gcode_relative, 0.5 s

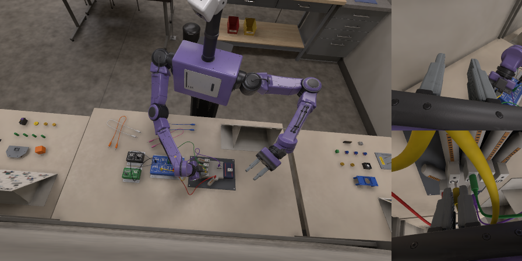R 500 152 901, -30 54 -78, -87 -49 0, 11. L 514 351 1173, 81 -54 -24, -55 -83 0, 36. Base. Camera 808 138 1960, -46 -9 -88, -30 95 6

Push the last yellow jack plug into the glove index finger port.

T1 G91 G1 X0.3 Y1.4 Z-4.8 A0.0 B0.0 C0.0 S0.3
